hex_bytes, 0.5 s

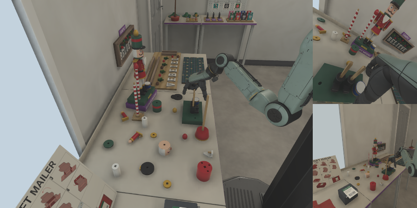R 198 644 921, -1 100 0, -87 -1 49, 78, tips 19 -11 148, 20 119 150, 8 52 90, -13 48 79. Base. Camera 739, -2 61 80, 100 3 0

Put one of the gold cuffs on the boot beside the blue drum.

A4176A4B080A8A59529568018DE804801723798800800800800800800800800800
